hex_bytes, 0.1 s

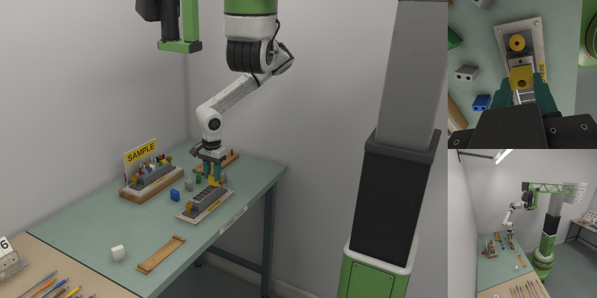R -48 711 1269, 0 100 1, 84 0 -54, 33. Base. Camera 1614, 0 43 90, 100 1 0

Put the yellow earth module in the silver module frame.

7F9805821800800800B20800800800
